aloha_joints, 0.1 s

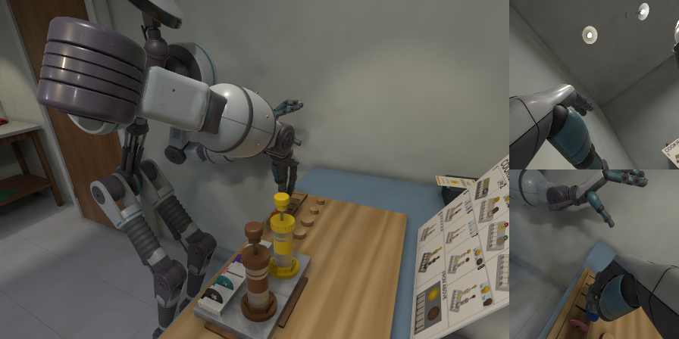R joints 131 33 -121 120 95 -28 -11, 536 64 98, 0 0 -100, -1 100 0, 0, tips 23 54 152, 34 66 153, 9 67 154. L joints -9 13 17 141 12 21 5, 477 314 248, 100 -1 -2, -2 9 -100, 119, tips 21 14 152, 30 -130 154, 6 -130 154. Torso joints 421. Base. Camera 876 -690 543, -47 79 -40, 87 49 -5
[-0.160, 0.233, 0.299, 2.462, 0.210, 0.365, 0.092, 1.00, 0.021, 0.014, 0.152, 0.030, -0.130, 0.154, 0.006, -0.130, 0.154, 2.286, 0.570, -2.104, 2.094, 1.652, -0.485, -0.190, 0.00, 0.023, 0.054, 0.152, 0.034, 0.066, 0.153, 0.009, 0.067, 0.154, 0.421, 0.000, 0.000, 0.000]

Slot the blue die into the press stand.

[-0.163, 0.232, 0.294, 2.455, 0.207, 0.370, 0.089, 1.00, 0.021, 0.013, 0.152, 0.030, -0.130, 0.154, 0.006, -0.130, 0.154, 2.299, 0.688, -2.067, 2.123, 1.773, -0.553, -0.340, 0.00, 0.024, 0.074, 0.144, 0.032, 0.058, 0.150, 0.008, 0.056, 0.149, 0.425, 0.000, 0.000, 0.000]
